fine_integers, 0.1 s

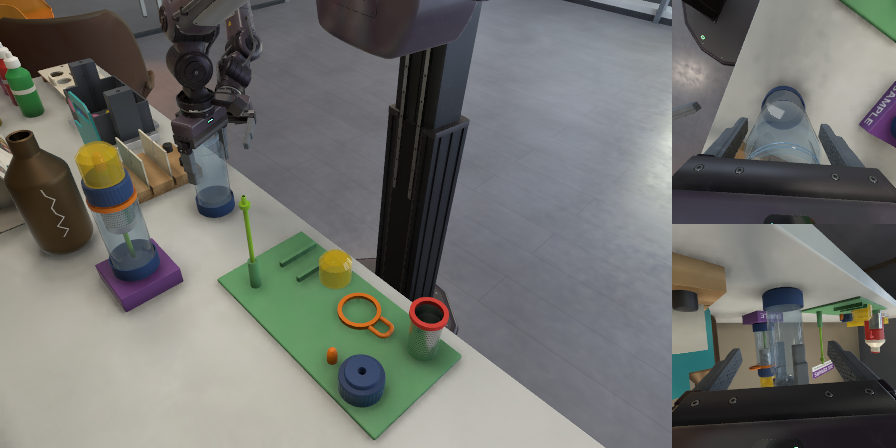R 343 -180 906, 58 74 -34, -79 62 0, 110. L 403 -97 910, 0 0 -100, 86 52 0, 91. Base. Camera 668 718 1454, -44 -62 -65, -82 58 1
34316,-17975,90559,-8604,17633,6052,11000,40288,-9747,91038,-15457,-27323,0,9116,0,0,0

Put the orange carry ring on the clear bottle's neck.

34332,-17992,90511,-8609,17639,6050,11000,40325,-9805,92056,-15457,-27316,-7,9116,5,13,1
